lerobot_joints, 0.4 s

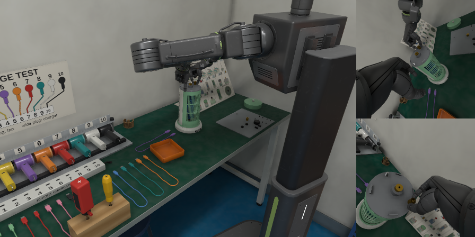R joints 84 12 -110 84 49 -47 68, 561 63 1056, 0 2 -100, 89 45 1, 8, tips 13 23 105, 13 51 106, 6 37 64, -8 35 56, -18 34 50. L joints 72 73 -93 130 49 -47 41, 430 204 1096, 0 -2 -100, -86 50 -1, 23, tips 13 -15 104, 13 -64 105, 6 -37 62, -8 -33 55, -18 -33 50. Torso joints 920. Base. Camera -588 836 1582, 76 -45 -48, -50 -87 2
{"right_j1.pos": 84.4, "right_j2.pos": 12.3, "right_j3.pos": -109.8, "right_j4.pos": 84.4, "right_j5.pos": 49.2, "right_j6.pos": -46.7, "right_j7.pos": 67.8, "right_grip.pos": 10, "right_thumb_x.pos": 13.2, "right_thumb_y.pos": 23.3, "right_thumb_z.pos": 104.9, "right_index_x.pos": 13.1, "right_index_y.pos": 50.8, "right_index_z.pos": 105.9, "right_middle_x.pos": 5.5, "right_middle_y.pos": 37.5, "right_middle_z.pos": 63.6, "right_ring_x.pos": -8.1, "right_ring_y.pos": 34.6, "right_ring_z.pos": 56.1, "right_little_x.pos": -17.7, "right_little_y.pos": 33.7, "right_little_z.pos": 50.4, "left_j1.pos": 71.5, "left_j2.pos": 72.9, "left_j3.pos": -92.8, "left_j4.pos": 130.3, "left_j5.pos": 48.7, "left_j6.pos": -46.5, "left_j7.pos": 41.1, "left_grip.pos": 29, "left_thumb_x.pos": 12.5, "left_thumb_y.pos": -14.5, "left_thumb_z.pos": 104.4, "left_index_x.pos": 12.6, "left_index_y.pos": -64.0, "left_index_z.pos": 105.2, "left_middle_x.pos": 5.6, "left_middle_y.pos": -36.6, "left_middle_z.pos": 62.1, "left_ring_x.pos": -8.4, "left_ring_y.pos": -33.5, "left_ring_z.pos": 55.3, "left_little_x.pos": -17.9, "left_little_y.pos": -32.6, "left_little_z.pos": 49.8, "t1.pos": 920.1, "forward.pos": 0.0, "left.pos": 0.0, "turn_left.pos": 0.0}

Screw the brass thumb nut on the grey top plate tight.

{"right_j1.pos": 84.3, "right_j2.pos": 12.3, "right_j3.pos": -109.8, "right_j4.pos": 84.3, "right_j5.pos": 49.2, "right_j6.pos": -46.6, "right_j7.pos": 67.7, "right_grip.pos": 6, "right_thumb_x.pos": 0.7, "right_thumb_y.pos": 26.8, "right_thumb_z.pos": 104.9, "right_index_x.pos": 25.0, "right_index_y.pos": 47.8, "right_index_z.pos": 106.0, "right_middle_x.pos": 5.5, "right_middle_y.pos": 37.5, "right_middle_z.pos": 63.6, "right_ring_x.pos": -8.1, "right_ring_y.pos": 34.6, "right_ring_z.pos": 56.2, "right_little_x.pos": -17.4, "right_little_y.pos": 33.7, "right_little_z.pos": 49.6, "left_j1.pos": 71.5, "left_j2.pos": 72.8, "left_j3.pos": -92.8, "left_j4.pos": 130.3, "left_j5.pos": 48.7, "left_j6.pos": -46.6, "left_j7.pos": 41.1, "left_grip.pos": 29, "left_thumb_x.pos": 12.4, "left_thumb_y.pos": -14.7, "left_thumb_z.pos": 104.4, "left_index_x.pos": 12.6, "left_index_y.pos": -64.4, "left_index_z.pos": 105.0, "left_middle_x.pos": 5.6, "left_middle_y.pos": -36.9, "left_middle_z.pos": 61.8, "left_ring_x.pos": -8.4, "left_ring_y.pos": -33.4, "left_ring_z.pos": 55.3, "left_little_x.pos": -17.4, "left_little_y.pos": -32.4, "left_little_z.pos": 49.3, "t1.pos": 920.0, "forward.pos": 0.0, "left.pos": 0.0, "turn_left.pos": 0.0}
